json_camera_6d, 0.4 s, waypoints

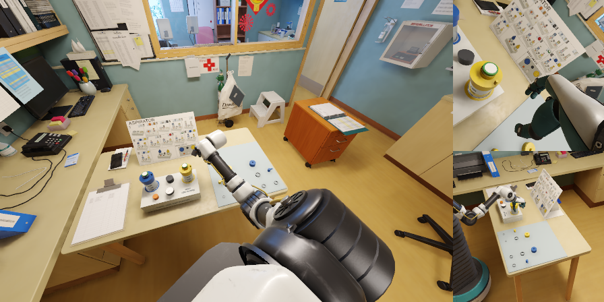R -120 41 828, 1 70 71, -65 -54 54, 60, tips 15 9 124, 23 84 125, 7 84 126, -10 40 66, -21 39 60. Base. Head -43 45. Camera 1561, 0 -70 -71
{"arm": {"position": [-0.120, 0.041, 0.828], "rotation": [-0.764, 0.462, -0.450, -0.645, -0.540, 0.540], "gripper": 0.060, "thumb": [0.015, 0.009, 0.124], "index": [0.023, 0.084, 0.125], "middle": [0.007, 0.084, 0.126], "ring": [-0.010, 0.040, 0.066], "little": [-0.021, 0.039, 0.060]}, "base": [0.000, 0.000, 0.000], "head": [-0.747, 0.786]}

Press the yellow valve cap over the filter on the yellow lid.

{"arm": {"position": [0.009, 0.069, 0.931], "rotation": [-0.853, 0.374, -0.364, -0.522, -0.605, 0.601], "gripper": 0.061, "thumb": [0.015, 0.008, 0.124], "index": [0.023, 0.084, 0.125], "middle": [0.007, 0.084, 0.126], "ring": [-0.010, 0.040, 0.066], "little": [-0.021, 0.039, 0.060]}, "base": [0.000, 0.000, 0.000], "head": [-0.747, 0.786]}
